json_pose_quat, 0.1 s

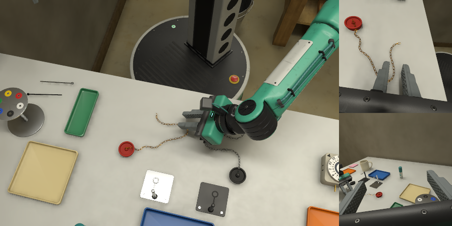R 574 -11 1089, 36 93 -7, 93 -36 5, 110. L 401 379 846, 33 -67 -66, -90 -44 0, 22. Camera 654 618 1652, -27 -32 -91, -74 67 -2
{"right": {"position": [0.574, -0.011, 1.089], "rotation": [0.371, -0.594, -0.429, -0.571], "gripper": 0.110}, "left": {"position": [0.401, 0.379, 0.846], "rotation": [0.217, 0.773, -0.484, 0.348], "gripper": 0.022}}

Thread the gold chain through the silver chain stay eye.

{"right": {"rotation": [0.372, -0.593, -0.429, -0.571]}, "left": {"position": [0.401, 0.378, 0.841], "rotation": [0.219, 0.771, -0.487, 0.347]}}
